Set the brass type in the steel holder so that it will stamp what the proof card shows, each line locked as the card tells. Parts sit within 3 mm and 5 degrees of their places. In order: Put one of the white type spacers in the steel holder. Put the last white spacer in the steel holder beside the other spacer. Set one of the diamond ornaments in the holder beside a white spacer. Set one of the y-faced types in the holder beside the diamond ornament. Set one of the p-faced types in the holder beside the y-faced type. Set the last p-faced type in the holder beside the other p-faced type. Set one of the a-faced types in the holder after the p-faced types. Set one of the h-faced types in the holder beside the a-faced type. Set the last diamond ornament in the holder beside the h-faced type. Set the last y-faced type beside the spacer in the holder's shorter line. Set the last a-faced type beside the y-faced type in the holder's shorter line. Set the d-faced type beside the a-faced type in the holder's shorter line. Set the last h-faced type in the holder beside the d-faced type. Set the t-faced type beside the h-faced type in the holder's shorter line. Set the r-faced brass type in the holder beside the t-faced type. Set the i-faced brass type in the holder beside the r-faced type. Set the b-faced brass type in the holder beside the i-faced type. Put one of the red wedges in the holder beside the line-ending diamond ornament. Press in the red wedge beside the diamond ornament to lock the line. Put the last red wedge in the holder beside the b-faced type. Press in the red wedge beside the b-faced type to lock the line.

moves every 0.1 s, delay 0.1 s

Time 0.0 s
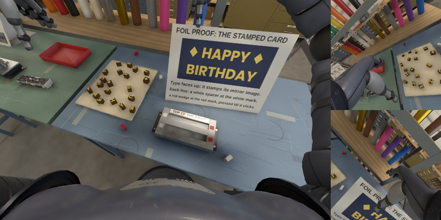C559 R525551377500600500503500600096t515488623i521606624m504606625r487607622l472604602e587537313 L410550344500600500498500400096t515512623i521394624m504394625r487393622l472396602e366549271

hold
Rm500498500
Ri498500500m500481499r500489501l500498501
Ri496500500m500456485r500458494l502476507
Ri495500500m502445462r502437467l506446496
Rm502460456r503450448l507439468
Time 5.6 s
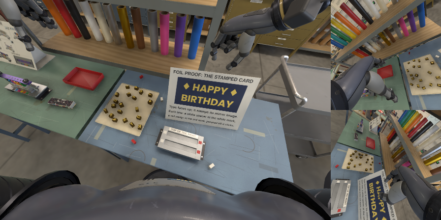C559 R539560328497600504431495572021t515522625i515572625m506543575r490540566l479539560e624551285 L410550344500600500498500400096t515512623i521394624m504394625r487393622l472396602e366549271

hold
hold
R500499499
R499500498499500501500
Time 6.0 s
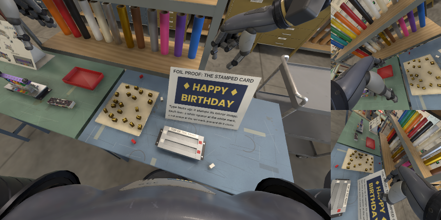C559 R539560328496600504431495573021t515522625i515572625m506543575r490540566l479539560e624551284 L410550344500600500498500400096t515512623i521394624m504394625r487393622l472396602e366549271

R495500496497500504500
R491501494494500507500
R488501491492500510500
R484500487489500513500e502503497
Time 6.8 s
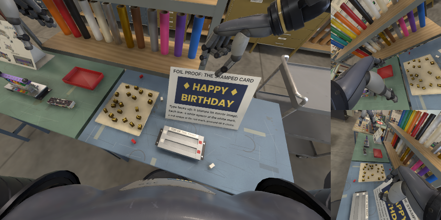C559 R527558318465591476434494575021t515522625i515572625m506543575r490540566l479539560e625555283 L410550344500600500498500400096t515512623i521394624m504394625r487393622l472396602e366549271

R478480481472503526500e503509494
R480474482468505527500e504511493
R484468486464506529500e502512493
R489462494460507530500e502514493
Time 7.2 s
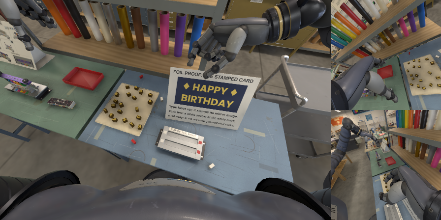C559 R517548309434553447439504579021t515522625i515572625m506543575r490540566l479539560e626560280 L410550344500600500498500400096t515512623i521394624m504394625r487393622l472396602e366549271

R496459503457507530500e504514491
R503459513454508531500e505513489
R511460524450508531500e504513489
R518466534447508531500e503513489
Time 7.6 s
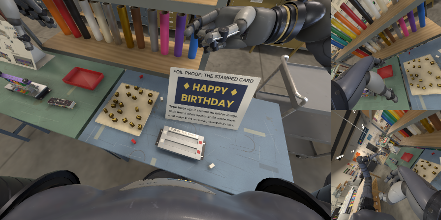C559 R515527311419481444441529575021t515522625i515572625m506543575r490540566l479539560e628565276 L410550344500600500498500400096t515512623i521394624m504394625r487393622l472396602e366549271

R525476545445508531500e503514488
R531489553443508531500e503513488
R536504559441508531500e504510487
R539521560440508531500
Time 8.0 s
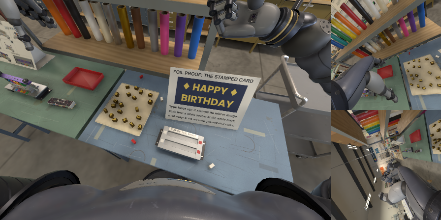C559 R527516334440420498429553547021t515522625i515572625m506543575r490540566l479539560e629570271 L410550344500600500498500400096t515512623i521394624m504394625r487393622l472396602e366549271

R539538558440509530500
R538553551441509530500
R536566541441509529500
R532576529442509528500e503507486
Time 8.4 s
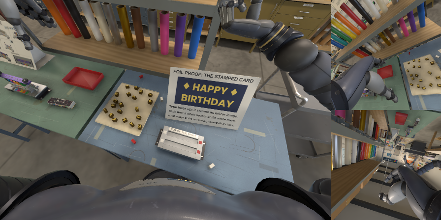C559 R545535361479436574410542512021t515522625i515572625m506543575r490540566l479539560e631573265 L410550344500600500498500400096t515512623i521394624m504394625r487393622l472396602e366549271

R527582515444510527500
R521585501445510525500
R517582489448511522500e502504489
R513577479451511519500e501505490
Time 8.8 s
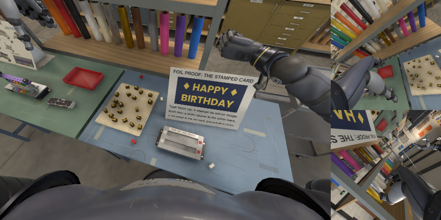C559 R558574366504510599401510503021t515522625i515572625m506543575r490540566l479539560e632576260 L410550344500600500498500400096t515512623i521394624m504394625r487393622l472396602e366549271

R509570470453510517500e501504490
R506560463456509515500e502502490
R502552459459509513500e502502491
R500542458463508511500e501501493
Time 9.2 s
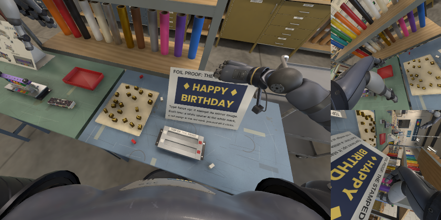C559 R561605352507572569402492518021t515522625i515572625m506543575r490540566l479539560e633577255 L410550344500600500498500400096t515512623i521394624m504394625r487393622l472396602e366549271

R498534458466506509500e501501493
R498526460470505508500e501501494
R498519465474504506500e501501495
R498514470478503505500e500501497
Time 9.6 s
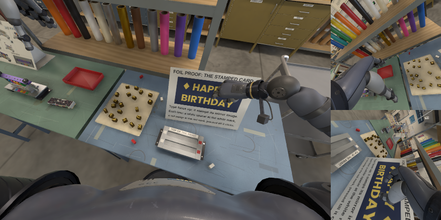C559 R560620332500596528405491531021t515522625i515572625m506543575r490540566l479539560e633577252 L410550344500600500498500400096t515512623i521394624m504394625r487393622l472396602e366549271

R498509475482503504500e500501497
R498506481487502503500
R498503487491501502500
R499502493
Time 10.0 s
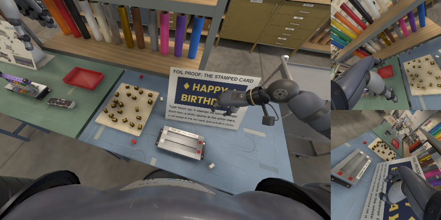C559 R559624322495600504407494536021t515522625i515572625m506543575r490540566l479539560e633577251 L410550344500600500498500400096t515512623i521394624m504394625r487393622l472396602e366549271

hold
hold
hold
R500502495500497500500
R499507486500493500500
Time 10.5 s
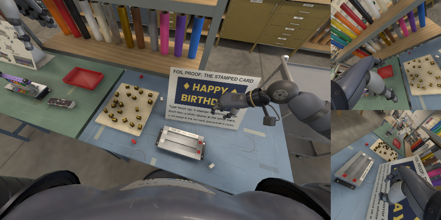C559 R559624320495600502407495536021t515522625i515572625m506543575r490540566l479539560e634577251 L410550344500600500498500400096t515512623i521394624m504394625r487393622l472396602e366549271

R497517467500483499500
R495526449500472500500
R495532437499465500500
R495536432499463500500
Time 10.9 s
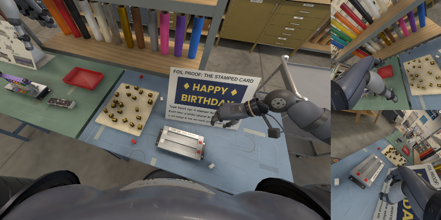C559 R558633304495600501400495506021t515522625i515572625m506543575r490540566l479539560e635574245 L410550344500600500498500400096t515512623i521394624m504394625r487393622l472396602e366549271

R494539434500464500500
R494540441500468500500
R496537459499478500500
R498532478499487500500
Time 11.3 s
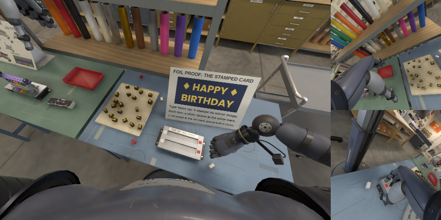C559 R556649277496600498409495458021t515522625i515572625m506543575r490540566l479539560e634579242 L410550344500600500498500400096t515512623i521394624m504394625r487393622l472396602e366549271

R500524491
R500516497
R500507500
hold
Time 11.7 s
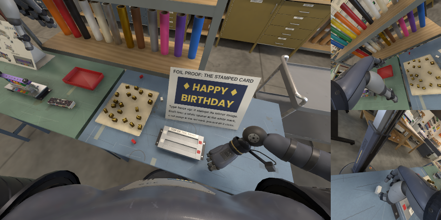C559 R555659273496600498413495451021t515522625i515572625m506543575r490540566l479539560e632584242 L410550344500600500498500400096t515512623i521394624m504394625r487393622l472396602e366549271

R500500500
hold
hold
R500508501500497500500
R500515501500495500500
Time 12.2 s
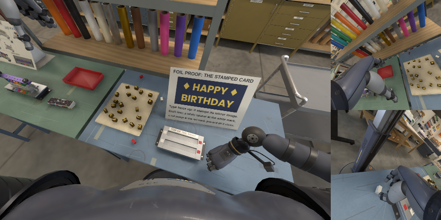C559 R555660274496600497413495450021t515522625i515572625m506543575r490540566l479539560e631585242 L410550344500600500498500400096t515512623i521394624m504394625r487393622l472396602e366549271

R499518500500496500500
R500518500
R500515500
R500512500
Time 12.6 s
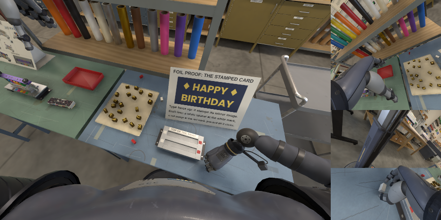C559 R555667274496600497415495447021t515522625i515572625m506543575r490540566l479539560e629590242 L410550344500600500498500400096t515512623i521394624m504394625r487393622l472396602e366549271

hold
R500504499
Rt499500500
hold
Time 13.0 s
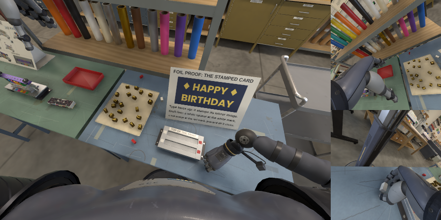C559 R555668274497600498415496447021t516521624i515572625m506543575r490540566l479539560e629591242 L410551344500600500498500400096t515512623i521394624m504394625r487393622l472396602e367549271

hold
R501499499
R501495499
R500494500
hold
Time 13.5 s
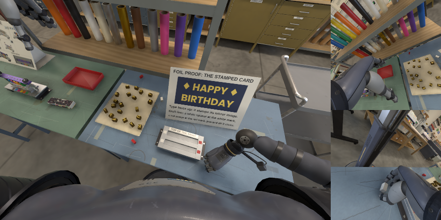C559 R555667273496600498415496447021t515522624i515572625m506543575r490540566l479539560e629590242 L410550344500600500498500400096t515512623i521394624m504394625r487393622l472396602e366549271

hold
hold
Rt500504500i500497500
Rt500505500i500496500
Ri500496500
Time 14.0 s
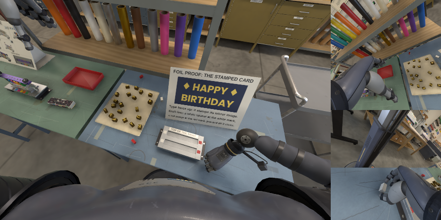C559 R555666274496600497415495447017t515525624i515570625m506543575r490540566l479539560e629590242 L410550344500600500498500400096t515512623i521394624m504394625r487393622l472396602e366549271

Rt500504500i500496500
Rt500504500i500496500
Rt500504500i500496500
Rt500501500i500496500
Rt501505499i501495499m500500499r500500499l500500499
Rt501513496i502488496m500500497r500500497l500500497
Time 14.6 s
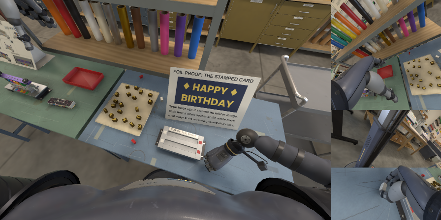C559 R555666274496600497415495447011t515528625i515566626m506543575r490540566l479539560e629590242 L410550344500600500498500400096t515512623i521394624m504394625r487393622l472396602e366549271

Rt502519494i503483494l501500497
R500497500m500500497r500500497
R500482500i502483495m500500497r500500497l501501498
R500467500m500500497l500500498
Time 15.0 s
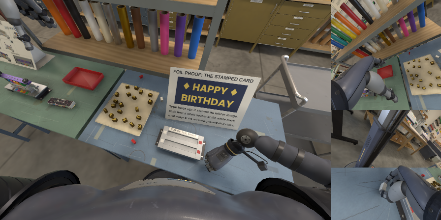C559 R555665273496600497415495447009t515530624i516564625m507543571r490540563l479539557e630588242 L410550344500600500498500400096t515512623i521394624m504394625r487393622l472396602e366549271

R500462502500501500500m500500497r500500497l500500498
R501465505500504501500m500500497r500500497l500500498
R502476517500514501500
R503488530500524500500i503483494m500500497r500501497l500501498
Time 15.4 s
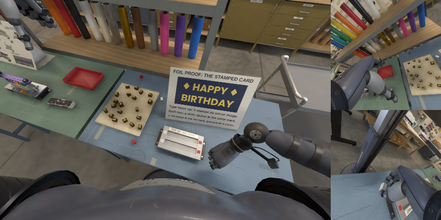C559 R556650275495600498413495451009t515530624i515564625m507544567r491540559l479540554e634579243 L410550344500600500498500400096t515512623i521394624m504394625r487393622l472396602e366549271

R503496542499533500500
R501500549500539500500m500500497l500501498
R496501552500542500500m500501498r499501499
R490500551501542500500
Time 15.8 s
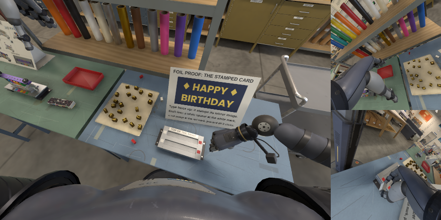C559 R556648294495600499400495500009t515530624i515564625m507544564r491541557l478541552e634579243 L410550344500600500498500400096t515512623i521394624m504394625r487393622l472396602e366549271

R482500548501542500500e485535503
R474500544501541500500r500502499l500501500e475551503
R465500534501540499500e464562503
R459500526501540499500e450568503
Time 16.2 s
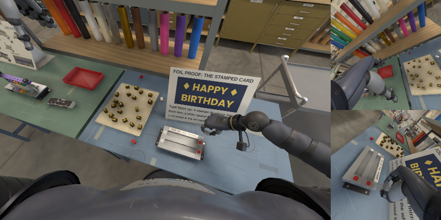C559 R547649314496600502418496557010t515530624i515564625m507545563r490542556l478542551e624598245 L410550344500600500498500400096t515512623i521394624m504394625r487393622l472396602e366549271

R453500515501541499500e433572499
R448500506502542499500e416570496
R446499498502543499500
R446499492501543499500
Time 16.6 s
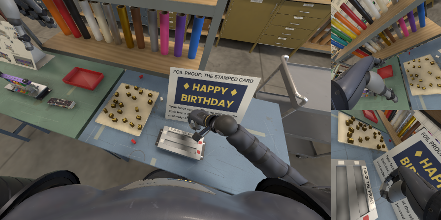C559 R527649319498600504465495594010t515530624i515564625m507545563r490543556l478542551e591627243 L410550344500600500498500400096t515512623i521394624m504394625r487393622l472396602e366549271

R450502488500540499500e411528495
R455506487500536499500e425514496
R468511489501526499500e447506494
R482515493501515499500
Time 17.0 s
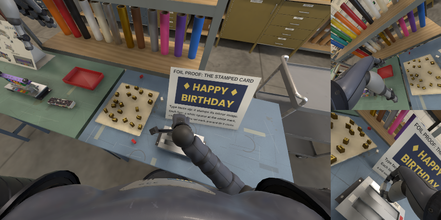C559 R508651315500600505520495598010t515530624i515564625m507545563r490543556l478542551e560635240 L410550344500600500498500400096t515512623i521394624m504394625r487393622l472396602e367549271

R493515496500506499500
R498512499
R500507500
hold
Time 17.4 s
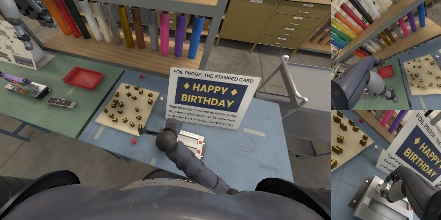C559 R505656313502600505529495596010t515530624i515564625m507545563r490543556l478542551e557635239 L410550344500600500498500400096t515512623i521394624m504394625r487393622l472396602e366549271

R500501499
hold
hold
hold
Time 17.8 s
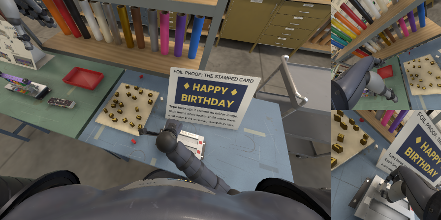C559 R505657313502600505528495596010t515530624i515564625m507545563r490543556l478542551e557635239 L410550344500600500498500400096t515512623i521394624m504394625r487393622l472396602e366549271

R500501500500501501500
R499502499
R497503500500501500500
R496504501
R497503501
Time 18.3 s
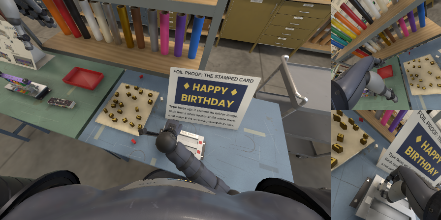C559 R504658313501600505530495595010t515530624i515564625m507545563r490543556l478542551e556635238 L410550344500600500498500400096t515512623i521394624m504394625r487393622l472396602e366549271

R498503500
R498502500
R498502500
R499502500
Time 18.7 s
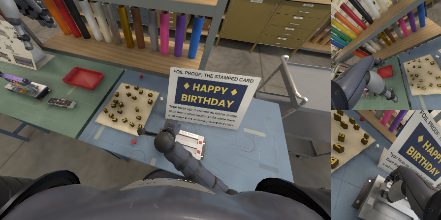C559 R503659313502600505530495595009t515530624i515564625m507545563r490543556l478542551e556635238 L410550344500600500498500400096t515512623i521394624m504394625r487393622l472396602e366549271

R500502500
R500502500
hold
hold
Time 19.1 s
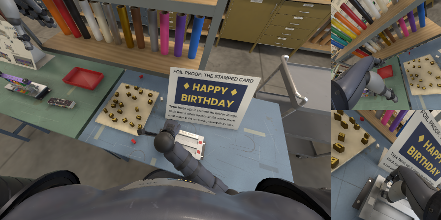C559 R503660314501600505530495595009t515530624i515564625m507545563r490543556l478542551e556635238 L410550344500600500498500400096t515512623i521394624m504394625r487393622l472396602e366549271

Lm500501500
Li498500500m500515500r500508501l500501501
Li496500500m500547485r500538496l502520507
Li495500500m501555465r502563471l505552498
Lm502541453r502553450l507562471
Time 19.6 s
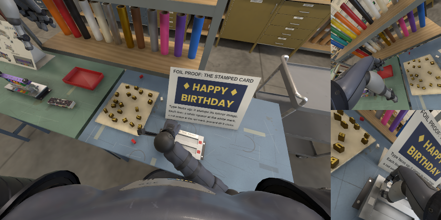C559 R503660314501600505530495595009t515530624i515564625m507545563r490543556l478542551e556635238 L410550344500600500498500400080t515512623i517394624m504440610r487435615l474421609e366549271

Li498500500m502517465r502525452l505540452
Lr501504474l502513463
Ll500499483
Lr500500498
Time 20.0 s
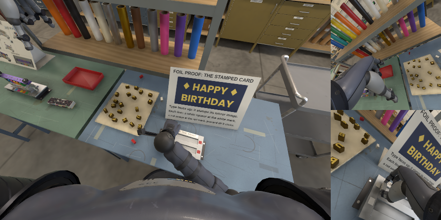C559 R503660314501600505530495595009t515530624i515564625m507545563r490543556l478542551e556635238 L410550344500600500498500400072t515512623i515395624m506457575r490460568l478461562e366549271

Rt501509498i501491498 Lm500500499r500500498
Rt501500500i500499500 Ll500500499
Rt500498500i500501500
Rt500497500i500502500
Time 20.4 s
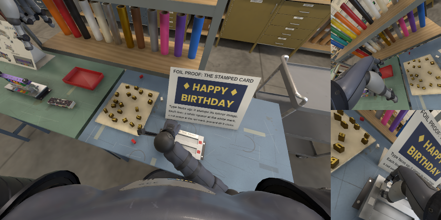C559 R503660314501600505530495595011t515529624i515566626m507545563r490543556l478542551e556635238 L410550344500600500498500400072t515512623i515394624m506457574r490460566l478461560e366549271

Rt500496500i500503500
Rt500493500i500505499m500499503r500499502l500499501
Rt500492501i500504500m500500506r500497503l501498505
Rt500492501m500499507r500499505l500499503
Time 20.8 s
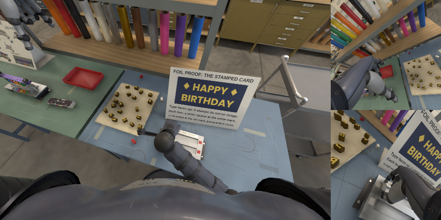C559 R503660314501600505530495595017t515525624i515571625m507544566r490542558l478541553e556635238 L410550344500600500498500400072t515512623i515394624m506457574r490460566l478461560e366549271

Rt501493501m500500506r500499503l501499505
R500501499t501493501m499500505r500500502l501499504
Rm499500502r500499505
Rm500500502l500500502
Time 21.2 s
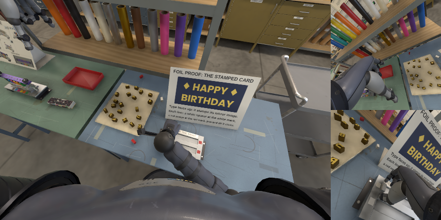C559 R503659314501600505530495595022t515521624i515572626m506544573r490541562l479539558e556635238 L410550344500600500498500400072t515512623i515394624m506457574r490460566l478461560e366549271

Rr500499503l500500501
Rr500500502
hold
R500496500t500497500 L502502500502500500500t500492502i500508502
R500486499 L504505501504500499500t500488501i500511501
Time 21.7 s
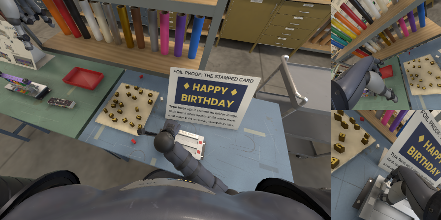C559 R503659313501600504530495595024t515519625i515572626m507543574r490540566l479539559e555635238 L410551344500600501498501400069t515511623i515397624m506457574r490460566l478461560e366549271

R501477500t500501500 L512515503504499498500t500488501i500512501
R502475501500499500500t500503500 L524528508503498497500t500489500i500511500
R509479506500494500500t500504500e509499511 L534540512501498497500t500489500i500513500
R522485512500487500500 L540547515500498496500t500489500i500512500
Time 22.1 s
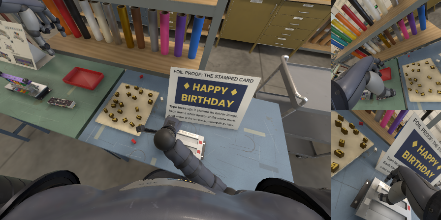C559 R504649314501600505526495596022t515520625i515572626m507543574r490540566l479539559e556635242 L419562348504600505500505400045t515495625i515413626m506457574r490460566l478461560e367553272

R538490518500478500500 L543550517500497495500t500489500i500512500
R551492521500470500500 L544551516500497495500t500490500i500510500
R559492520500466500500 L544551515500498495500t500491500i500505500
R563492516500464501500 L543551515501498495500t500502500
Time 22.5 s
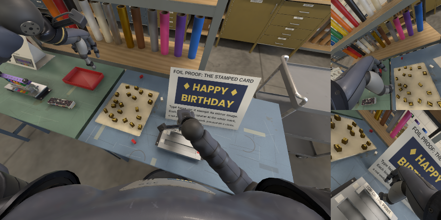C559 R524646322500600505486495599021t515522625i515572626m507543574r490540566l479539559e583630246 L438584355511599505504505400026t515482625i515426626m506457574r490460566l478461560e371561281

R563491511500464501500 L541550515501497496500t500493499i500511498m500500499r500500499l501500499
R561491505500465501500 L539548514501497496500t500498500i500502500m500500501r500499500l501500500
R560492501499467501500 L538546513501498496500t500492499i500506499m500500499l501500499
R559492497499468501500 L537545513501498496500t500499500i500496501m500500501r500500501l501500500e524525519
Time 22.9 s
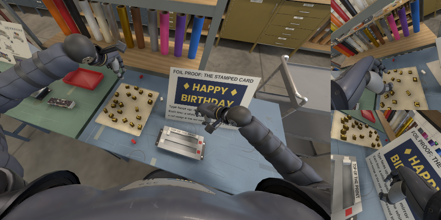C559 R549642325498600503438496579021t515522625i515572626m507543574r490540566l479539559e618605245 L455605361517598506508505400019t515478624i516431625m506457574r490459566l479461560e381573291

R557492493500469501500 L537545513500498496500l499500500e526525518
R554493490500471501500 L538547514500497495500l500500501e529528516
R548495489499474501500 L540550515501497495500e533531514
R533496492499482501500 L541551515502497495500l501500500e536532512
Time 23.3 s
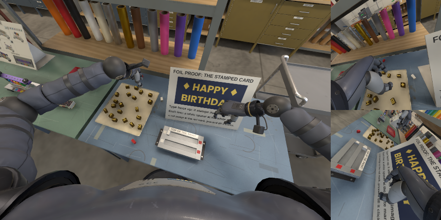C559 R572639321496600502411496546021t515522625i515572626m507543574r490540566l479539559e633582243 L472625367523597507512504401020t515478624i516428626m506457575r490460566l479461560e394585298

R518499495500490501500 L541551515501497495500e538531510
R507500497500495500500 L537552514501498496500e538530506
L531551512501498497500e535527502
R499500499499500500500 L520544508501498498500e526521499
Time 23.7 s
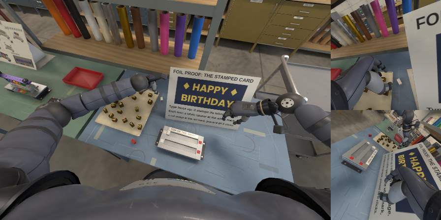C559 R577638320495600502407495537021t515522625i515572626m507543574r490540566l479539559e634579242 L489647373529595508515504401020t515478624i516428626m506457575r490460566l479461560e410597301

L510533504e516515497
L503522502e508509496
R500500500 L500514501e503505497
L499507500
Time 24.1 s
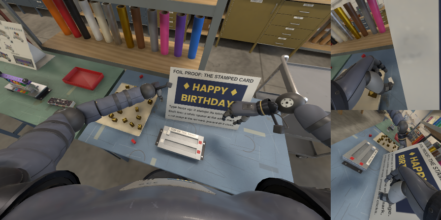C559 R577639320495600501407495537021t515522625i515572626m507543574r490540566l479539559e634580242 L492658374529595509516505401020t515478624i516428626m506457575r490460566l479461560e415602301

hold
hold
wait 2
L500507500500495499500
L501515499500491499500
